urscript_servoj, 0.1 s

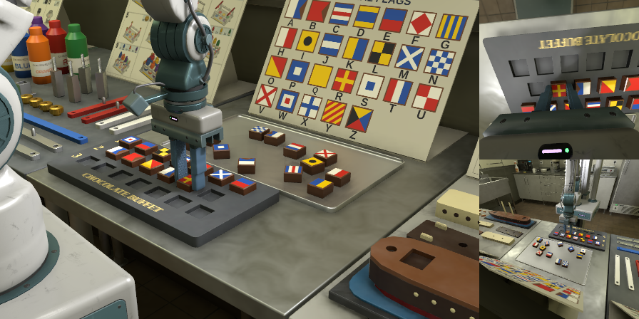R joints -18 29 0 131 1 20 11, 417 115 34, 0 0 -100, -10 99 0, 29. Torso joints 527. Camera -62 -542 423, 61 68 -41, 74 -67 -2
servoj([-0.3116, 0.5032, -0.0025, 2.2810, 0.0092, 0.3527, 0.1993])
rq_move(189)
set_torso([0.527])

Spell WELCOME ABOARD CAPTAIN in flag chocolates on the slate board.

rq_move(165)
